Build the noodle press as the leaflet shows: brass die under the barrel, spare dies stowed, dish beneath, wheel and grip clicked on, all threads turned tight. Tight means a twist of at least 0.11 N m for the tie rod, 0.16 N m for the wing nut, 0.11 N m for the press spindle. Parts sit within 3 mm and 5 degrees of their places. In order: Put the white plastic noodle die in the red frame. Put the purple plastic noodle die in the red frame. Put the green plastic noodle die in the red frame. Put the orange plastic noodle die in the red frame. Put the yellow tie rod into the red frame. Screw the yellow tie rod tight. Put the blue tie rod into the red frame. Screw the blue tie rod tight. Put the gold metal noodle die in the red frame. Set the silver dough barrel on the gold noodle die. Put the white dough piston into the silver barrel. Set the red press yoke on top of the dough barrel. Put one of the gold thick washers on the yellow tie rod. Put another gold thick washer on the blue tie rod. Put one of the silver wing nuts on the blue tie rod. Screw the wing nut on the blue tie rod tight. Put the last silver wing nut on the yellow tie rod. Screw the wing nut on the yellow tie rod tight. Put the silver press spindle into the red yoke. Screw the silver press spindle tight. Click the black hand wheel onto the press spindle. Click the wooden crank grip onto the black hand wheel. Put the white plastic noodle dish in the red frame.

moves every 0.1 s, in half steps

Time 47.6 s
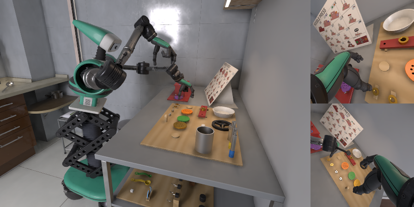C520 R511529488505600500600495507080t515499624i524593626m507594626r490540566l478539560e456533428 L553594538500600500406500467086t515504624i523403625m506403625r490460566l479461560e476553600

B501500427
B501500423
B501499423
B501499427
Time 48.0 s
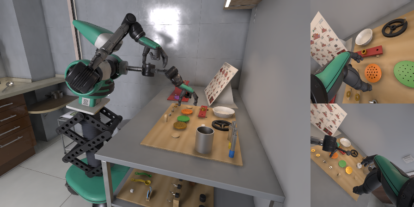C520 R497528463505600499599495486080t515499624i524593626m507594626r490540566l478539560e431533416 L549594502500600500401500488086t515504624i523403625m506403625r490460566l479461560e488553580

B501500433
B500500443
B500500455
B500500469
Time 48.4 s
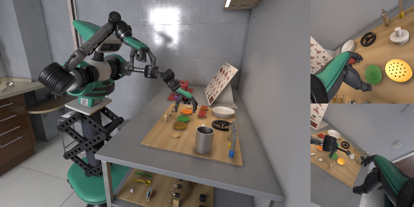C520 R485528447505600499596495471080t515499624i524593626m507594626r490540566l478539560e410533410 L542594478500600501400500504086t515504624i523403625m506403625r490460566l479461560e493553563

B500500484
hold
hold
hold
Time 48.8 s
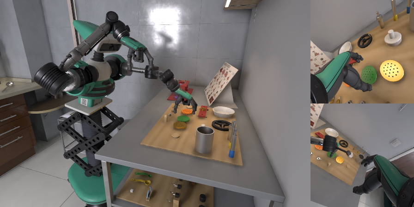C520 R483529446505600498595495469080t515499624i524593626m507594626r490540566l478539560e407533410 L541594476500600501400500505086t515504624i523403625m506403625r490460566l479461560e494553560

hold
hold
L496512505
L495524509
L495532509
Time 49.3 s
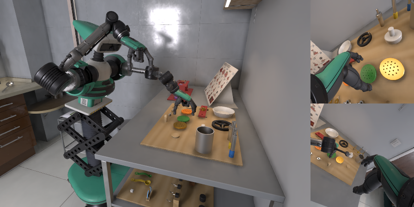C520 R483528446505600498595495469080t515499624i524593626m507594626r490540566l478539560e407533410 L541597477500600500400500505086t515504624i523403625m506403625r490460566l479461560e494555561

L496534505498498499500
L497536503
L499532502500500500500
L500518500
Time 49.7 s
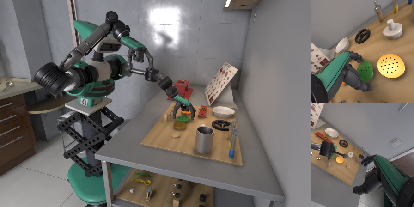C520 R483528446505600498595495469080t515499624i524593626m507594626r490540566l478539560e407533410 L540604478500600500400500505086t515504624i523403625m506403625r490460566l479461560e494559562

hold
hold
Lt500496500i500502500m500503500
L499500502t500491500i500508500m500509500
Lt500488500i500511500m500512500
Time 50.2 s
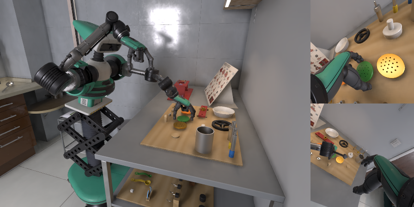C520 R483528446505600498595495469080t515499624i524593626m507594626r490540566l478539560e407533410 L540604477500600500400500505078t515499624i523406626m506407625r490460566l479461560e494559562

Lt500498500i501500500m500501500
Lt500493500i500502500m500503500r500500499l500500499
Lt500488500i500505500m500505499r500500497l501500497
Lt500485499i499508500m500508499
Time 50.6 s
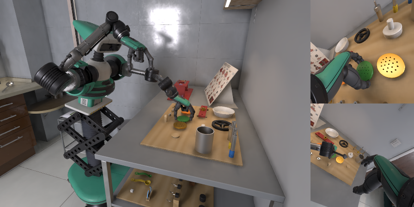C520 R483528446505600498595495469080t515499624i524593626m507594626r490540566l478539560e407533410 L540604478500600500400500505066t515492624i524411626m506412625r490460565l479461559e494559562

Lr500500497l501500497
Lt501485499i499508500m500509499r500500497l501500497
hold
Lr500500497l500500498
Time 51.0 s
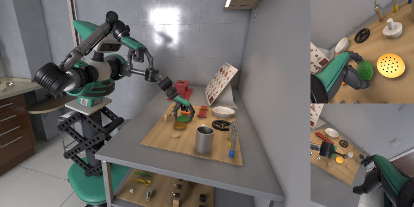C520 R483528446505600498595495469080t515499624i524593626m507594626r490540566l478539560e407533410 L540604478500600500400500505065t515492624i524412625m506413625r490460561l480461555e494559562

L500496500l500500498
L500480500r500499497l500499498
L499462502
L504442511500502500500
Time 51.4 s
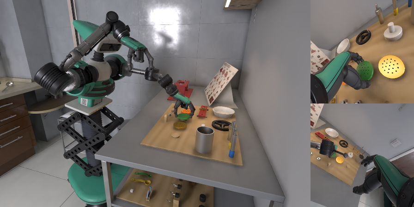C520 R483528446505600498595495469080t515499624i524593626m507594626r490540566l478539560e407533410 L540599478500600500400500505065t515492624i524412625m506413625r490459558l479460553e494558562

L509434526500504500500r499499499l500499499e511468527
L519442555500508500500e518472557
L528456581500512500500
L536464598499514502500r500499499l500499499
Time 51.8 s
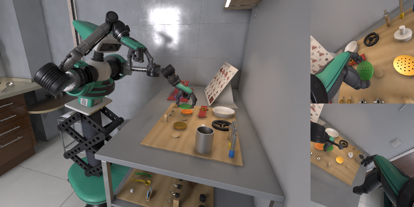C520 R483529446505600498595495469080t515499624i524593626m507594626r490540566l478539560e407533410 L545588490501600500401501511065t515492624i524412625m506413625r490459557l478459552e497553573

L536466598499516502500
L534466596502516501500
L532466595502514501500e496488586
L535464595500514500500e493486580
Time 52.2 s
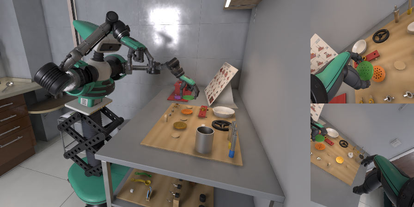C520 R483528446505600498595495469080t515499624i524593626m507594626r490540566l478539560e407533410 L552582510500600500402500522065t515492624i524412625m506413625r490458556l478458551e498552592

L534464596500514500500e488490579
L534466596500514500500e485494571
L533468591500514500500e483492564
L530470580500512500500
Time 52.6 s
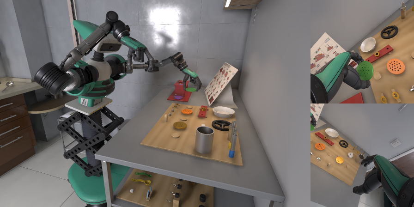C520 R483528446505600498595495469080t515499624i524593626m507594626r490540566l478539560e407533410 L559575529501600499405501532065t515492624i524412625m506413625r490458556l478458551e495550607

L523478563500510500500
L513486537
hold
hold
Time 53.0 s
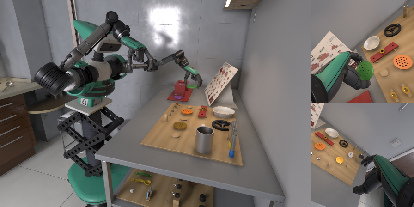C520 R483528446505600498595495469080t515499624i524593626m507594626r490540566l478539560e407533410 L562573536501600499406501535065t515492624i524412625m506413625r490458556l478458551e493550613

L498498499
hold
hold
B500500504
B502500518
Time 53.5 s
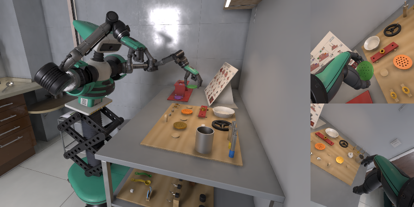C520 R484528446505600498595495470080t515499624i524593626m507594626r490540566l478539560e407533410 L562572536501600499406501535065t515492624i524412625m506413625r490458556l478458551e493550613

B504500536
B505499552
B506499561
B506500563
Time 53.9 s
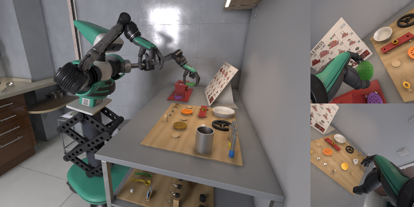C520 R497529459505600499598495483080t515499624i524593626m507594626r490540566l478539560e426533413 L562573559501600500402501522065t515492624i524412625m506413625r490458556l478458551e484550625

B506500556
B504499543
B503499525
hold
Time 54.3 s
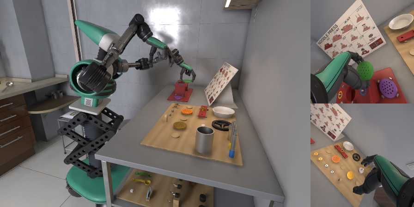C520 R508529472505600499600495495080t515499624i524593626m507594626r490540566l478539560e443533418 L560573580501600499400501509065t515492624i524412625m506413625r490458556l478458551e474550636

hold
hold
hold
hold
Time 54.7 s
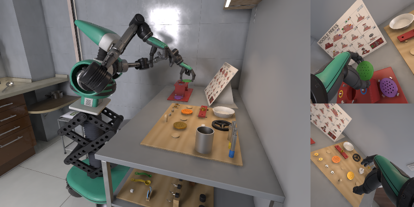C520 R508528472505600500600495495080t515499624i524593626m507594626r490540566l478539560e444533418 L560572580501600499400501509065t515492624i524412625m506413625r490458556l478458551e474550636

Lt499485499i500508500r500499500
hold
hold
hold
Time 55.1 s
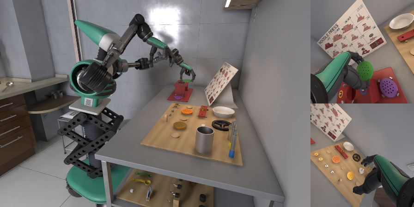C520 R508528472505600500600495495080t515499624i524593626m507594626r490540566l478539560e444533418 L560572579501600500400501509065t514492624i524412625m506413625r490457556l478458551e474550636

L502500528500504500500
L505500559500508500500t502485499
L506502589500512500500
L508502603500516500500
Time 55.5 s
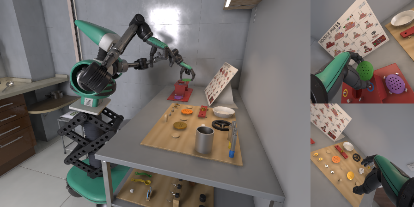C520 R508528472505600500600495495080t515499624i524593626m507594626r490540566l478539560e444533418 L561573589501600500401501515065t515492624i524412625m506413625r490457556l478458551e470550640

L508502611500516500500
L508502611500516500500
L511502611500516500500e475496523
L511504611500516500500
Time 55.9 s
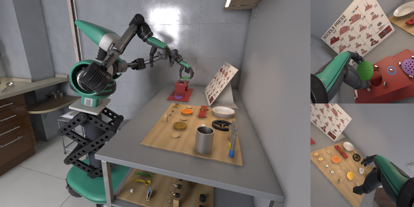C520 R508528472505600500600495495080t515499624i524593626m507594626r490540566l478539560e444533418 L563573612500600500403501526065t515492624i524412625m506413625r490457556l478458551e464551647

L510502613500516500500
L508506609500516500500
L507524597500516500500
L506548580500512500500
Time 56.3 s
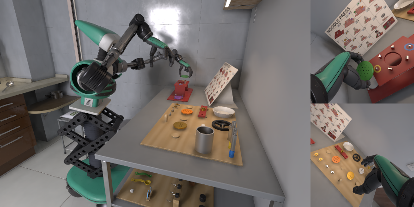C520 R508528472505600500600495495080t515499624i524593626m507594626r490540566l478539560e444534418 L565576635500600499407501537065t515492624i524412625m506413625r490457556l478458551e463551647

L504576548500506500500
L501590517
L499584502
L498562499e493516505
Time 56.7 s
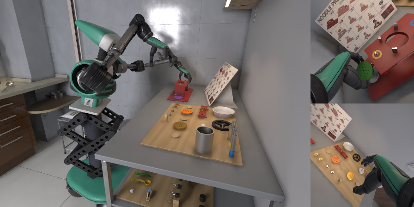C520 R508529472505600500600495495080t515499624i524593626m507594626r490540566l478539560e444534418 L566592641500600499408501540065t515492624i524412625m506413625r490457556l478458551e462557648

L498534499
L500510500
hold
hold
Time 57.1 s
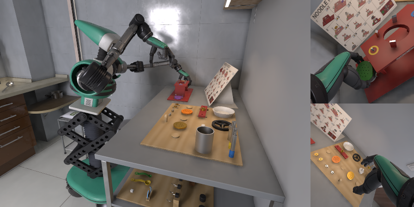C520 R508528472505600500600495495080t515499624i524593626m507594626r490540566l478539560e444533418 L566597641500600499408501540065t515492624i524412625m506413625r490457556l478458551e462558648

L500504500502502501500
L500506500503502503500
L500508500
L500508500
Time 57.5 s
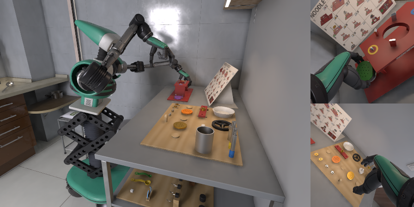C520 R508528472505600500600495495080t515499624i524593626m507594626r490540566l478539560e444533418 L566598641499600500409499540065t515492624i524412625m506413625r490457556l478458551e462558647

L499512502
L500514500
L500516500
L500516500
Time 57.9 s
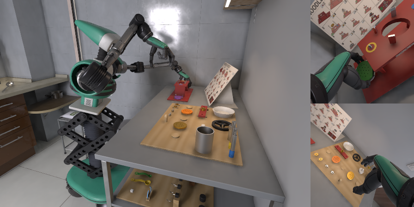C520 R508528472505600500600495495080t515499624i524593626m507594626r490540566l478539560e444533418 L566601641499600500409499540065t515492624i524412625m506413625r490457556l478458551e462559647

hold
hold
hold
R511526496500504500500t500498501i500503500m500502500 Lt501489500i499506500m500506500
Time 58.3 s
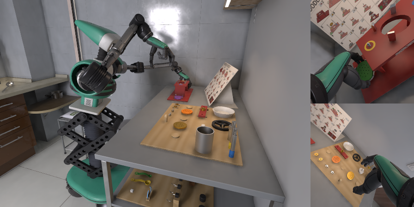C520 R508528472505600500600495495080t515499624i524593626m507594626r490540566l478539560e444533418 L566602641499600500408499540065t515492624i524412625m506413625r490457556l478458551e462559647

R526556491502506501500t500497501i500504500m500503500 Lt500496500i500502500m500502500
R540582487500508503500t500498500 Lt500501500i500499500m500499500
R544592485500510503500 L500496500t500501500
R546598486502512501500 L500482500t500501500i500498500m500498500
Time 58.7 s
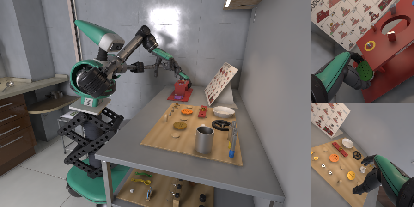C520 R515543470503600500599497490086t515497625i524597626m507597626r490540566l478539560e442539416 L566602641499600500408499540068t515494624i524411625m506412625r490457556l478458551e462559647

R547598485502512501500 L498462499t500502500i500497500m500497500
R547598485499512502500 L498444499t500506500i500494500m500495500r500501501l500501501
R547600485499512502500 L498432499i500496500r500502504
R546600486502510501500 L492418494500498500500i499499500l501502505
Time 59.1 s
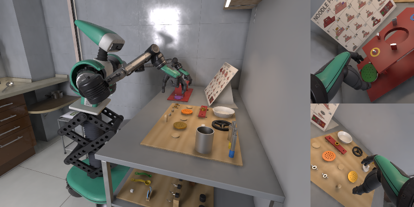C520 R525564467502600499598498481086t515497624i524597626m507597626r490540566l478539560e442545415 L566592641499600500408499540078t515499624i524405625m506407625r490459558l478459552e463556647

R547600485502510501500 L483408483500496500500r500501507l501501504
R547598485500512500500e513520506 L465410468498494499500e472472524
R546596486500512500500 L446422452498490499500r500500504l500500502
R540584487500510500500 L437432444498488499500r500500502
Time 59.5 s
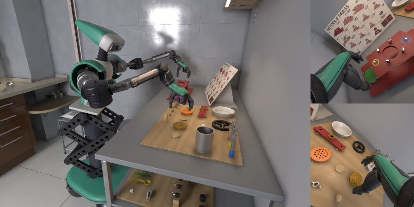C520 R535585464500600500596500474086t515497624i524597626m507597626r490540566l478539560e445550417 L559575635500600500407500536079t515500624i523406625m506406625r490460564l479460556e458551652

R533568489500508500500 L435434440498488499500l500500502
R519540493500506500500 L435436440498488499500r500500501
R507514498 L435436440500488500500l500500502
L435434440500486500500
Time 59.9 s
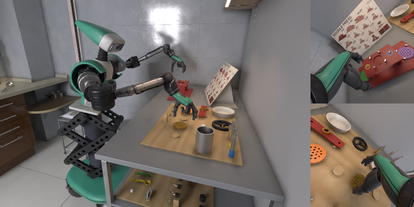C520 R539594462499600500595501470086t515497624i524597626m507597626r490540566l478539560e447553418 L546561623502600500404502527079t515500624i523406625m506406625r490460566l478460558e450548656

L435434440498486499500
L435436440498488499500
L435436440498488499500
L435434440500488500500
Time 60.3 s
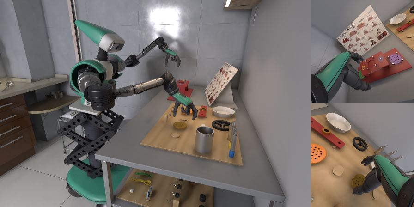C520 R539594462500600500595500470086t515497624i524597626m507597626r490540566l478539560e447553418 L533548611504600500402504518079t515500624i523406625m506406625r490460566l478461559e448545657

L435434440500488500500e512470492
L436434439498488499500e520468485
L437436442498488499500
L444444448499490502500
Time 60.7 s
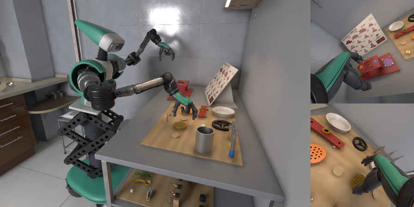C520 R539594462500600500595500470086t515497624i524597626m507597626r490540566l478539560e447553418 L520535599506600500401506509079t515500624i523406625m506406625r490460566l478461559e452539655

L455456457499492502500
L475474474
L489490491
L497498500
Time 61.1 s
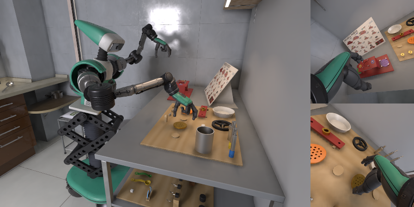C520 R539594462500600500595500470086t515497624i524597626m507597626r490540566l478539560e447553418 L513529593505600500400505505079t515500624i523406625m506406625r490460566l478461559e456536652

L500500500500500500500
hold
B500500501
B499500510
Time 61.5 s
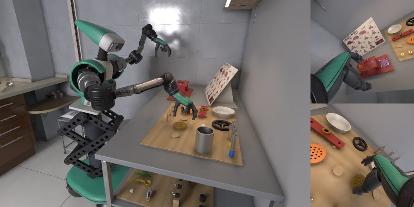C520 R539594462500600500595500470086t515497624i524597626m507597626r490540566l478539560e447553418 L514529593505600500400505505079t515500624i523406625m506406625r490460566l478461559e456536652

L499498502 B497501527
B495502545
B493503557
B493503562
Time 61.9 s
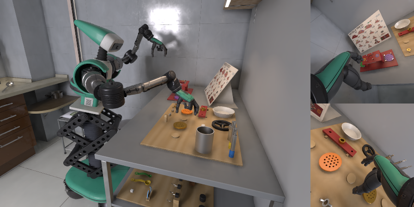C520 R545594480500600500598500481086t515497624i524597626m507597626r490540566l478539560e459553426 L505528607505600501400505494079t515500624i523406625m506406625r490460566l478461559e440536659

B493502559
B495502550
B496501534
B498501516
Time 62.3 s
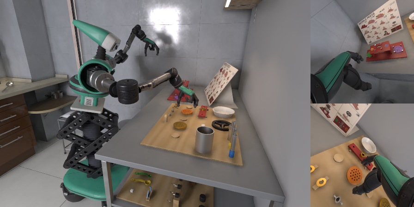C520 R549594503500600500600500495086t515497624i524597626m507597626r490540566l478539560e472553437 L491528623505600501402505480079t515500624i523406625m506406625r490460566l478461559e421536665

hold
hold
hold
hold
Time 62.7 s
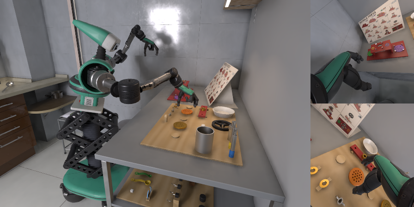C520 R549594504500600500600500495086t515497624i524597626m507597626r490540566l478539560e472553438 L491528623505600501402505479079t515500624i523406625m506406625r490460566l478461559e419536665

R500500500
R503510497
R504522493
R504532493
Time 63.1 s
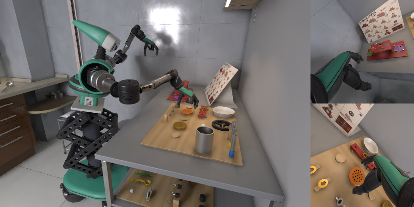C520 R550597503500600500600500495086t515497624i524597626m507597626r490540566l478539560e472553437 L491528623505600501402505479079t515500624i523406625m506406625r490460566l478461559e419536665

R502534494
R501534498
R500528500
R499518502
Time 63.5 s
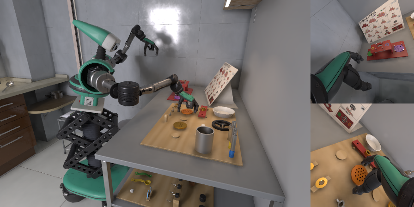C520 R550604503500600500600500495086t515497624i524597626m507597626r490540566l478539560e471555437 L491528623505600501402505479079t515500624i523406625m506406625r490460566l478461559e419536665

hold
hold
R500498500t500503500i500498500m500498500
Rt500508500i500492500m500492500
Rt500511500i500489500m500489500
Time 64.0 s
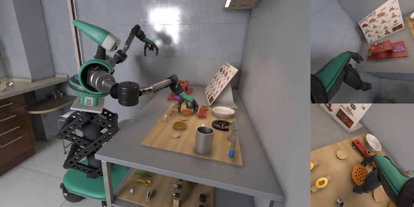C520 R550604503500600500600500495075t515502625i524592626m507592626r490540566l478539560e471556437 L491528623505600501402505479079t515500624i523406625m506406625r490460566l478461559e419536665

Rt500503500i500499500m500499500
Rt500505500i500499500m500498499l501500499
Rt500511500i500496500m500495499r500500498l501500497
Rt500515499i500492500m499492499r500500497
Rr500500497l501500497
